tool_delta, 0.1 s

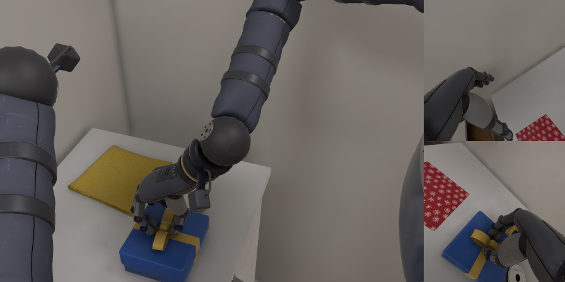R -87 631 544, 0 100 0, -98 0 19, 25, tips 15 27 124, 23 67 125, 6 67 125, -10 40 66, -21 39 60. L -278 435 429, 0 100 0, 95 0 -33, 96, tips 15 12 123, 21 -106 124, 4 -106 125, -13 -107 122, -28 -104 102. Camera 705, 0 63 78, 100 0 0

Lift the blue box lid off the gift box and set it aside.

R499498501501500500494t500503500i500496500m500496500r500500500l500500500 L501501499500500500500
